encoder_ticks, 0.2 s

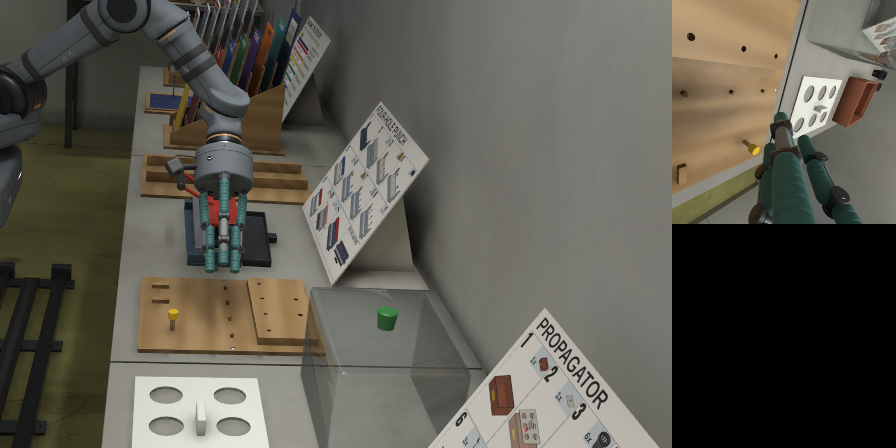R joints -60 77 42 98 -81 56 -39, 517 -192 108, 0 -71 -71, 84 -39 39, 31. Torso joints 711. Base. Camera 384 -1639 742, 20 91 -35, 98 -17 12
1365,2928,2525,3158,1126,2682,1607,31,711,0,0,2048

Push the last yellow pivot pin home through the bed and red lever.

1340,2957,2533,3150,1125,2682,1706,31,711,0,0,2048
